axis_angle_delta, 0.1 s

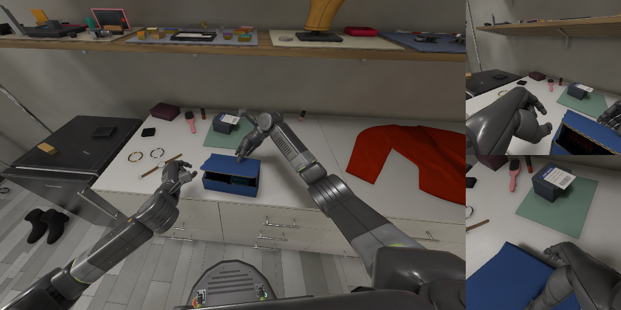R 548 -69 885, -44 53 -72, 83 -6 -55, 96, tips 16 -15 122, 21 106 124, 4 107 125, -12 107 122, -28 104 102. L 439 116 951, 57 -46 -68, -77 -58 -26, 8, tips 15 -31 124, 16 -64 126, 6 -44 74, -10 -41 65, -21 -39 60. Base. Head -5 46. Camera 84 -6 1406, 67 -6 -74, -8 -100 0

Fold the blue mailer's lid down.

right position: -0.3 0.1 -0.5; rotation: -0.09 -1.00 -0.01 6.2; gripper: 9.0; thumb: -0.2 0.7 0.2; index: 0.0 0.0 0.0; middle: 0.0 0.0 0.0; ring: 0.0 0.0 0.0; little: 0.0 0.0 0.0
left position: -0.4 -0.9 2.1; rotation: 0.64 -0.22 -0.74 10.2; gripper: 0.8; thumb: 0.0 0.0 0.0; index: 0.0 0.0 0.0; middle: -0.1 0.0 0.1; ring: 0.0 0.1 0.0; little: 0.0 0.0 0.0
base: 0.0 0.0 0.0
